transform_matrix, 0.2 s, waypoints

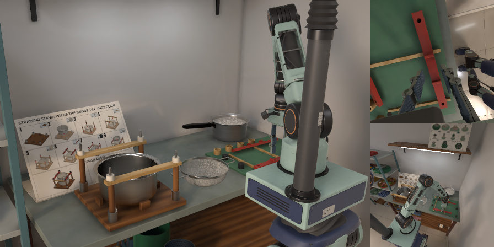R 383 -301 916, 0 0 -100, -100 -3 0, 42. Base. Camera -652 916 1551, 77 -55 -32, -58 -82 1
matrix: 0.033 -0.999 0.001 0.383 -0.999 -0.033 -0.001 -0.301 0.001 -0.001 -1.000 0.916; gripper: 0.042
base: 0.000 0.000 0.000

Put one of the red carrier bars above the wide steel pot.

matrix: 0.046 -0.999 0.004 0.381 -0.999 -0.046 -0.006 -0.301 0.006 -0.004 -1.000 0.888
